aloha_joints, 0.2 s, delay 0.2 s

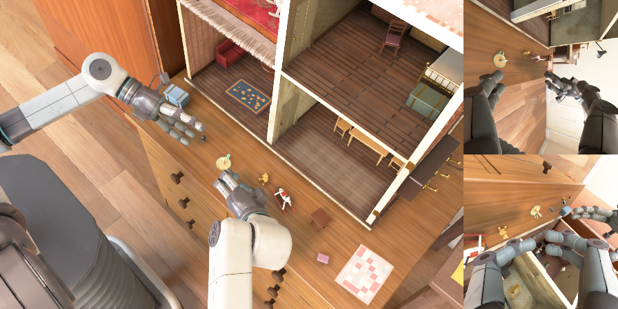R joints 1 55 -29 125 66 -30 -75, 477 -158 105, 42 73 -54, -40 69 61, 12, tips 0 -16 129, 12 14 131, -12 14 131. L joints 2 7 -11 105 -116 63 -81, 477 -16 155, 31 -85 -43, -5 -46 88, 118, tips 0 68 145, 12 -67 147, -12 -67 147. Torso joints 210. Camera 176 -462 948, 35 37 -86, 71 -70 -1
[0.029, 0.129, -0.198, 1.825, -2.028, 1.101, -1.419, 0.93, 0.000, 0.068, 0.145, 0.012, -0.067, 0.147, -0.012, -0.067, 0.147, 0.016, 0.958, -0.509, 2.178, 1.143, -0.529, -1.311, 0.10, 0.000, -0.016, 0.129, 0.012, 0.014, 0.131, -0.012, 0.014, 0.131, 0.210]

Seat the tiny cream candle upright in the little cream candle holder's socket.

done
